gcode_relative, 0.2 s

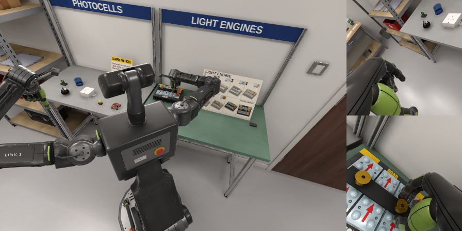R 519 -461 79, -1 -1 -100, 76 -65 0, 29, tips 15 25 124, 24 69 125, 6 69 125, -10 41 61, -22 39 55. L 379 331 334, -1 0 -100, -95 -32 1, 36, tips 15 -12 124, 15 -82 125, 6 -43 74, -10 -40 66, -22 -39 59. Base. Camera -421 117 870, 60 -38 -70, -49 -87 5

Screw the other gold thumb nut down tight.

T1 G91 G1 X-0.4 Y0.5 Z-0.1 A0.1 B0.3 C19.7 S29.2
T1 M100 (ring) 0.0 -0.9 1.6
T1 M100 (little) -0.1 -0.1 1.0
T2 G91 G1 X0.1 Y-0.4 Z0.1 A0.0 B0.0 C0.0 S36.1
